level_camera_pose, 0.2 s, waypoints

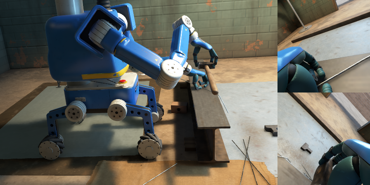R 293 386 1444, -2 100 -2, 99 2 -11, 57, tips 14 12 124, 24 78 125, -1 90 126. L 329 586 1644, 24 95 -19, -89 13 -45, 8, tips 18 -29 106, 18 -61 108, 6 -43 73. Base. Camera 784, -3 33 94, 100 8 0
R573596611498600498599502489057t500500500i500500500m500500500 L582647661524595481411513455008t500500500i500500500m500500500 B500500500

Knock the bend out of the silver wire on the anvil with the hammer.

R573596611498600498599502489042t504537491i496481496m505483497 L582647661524595481411514456011t500503501m500500501
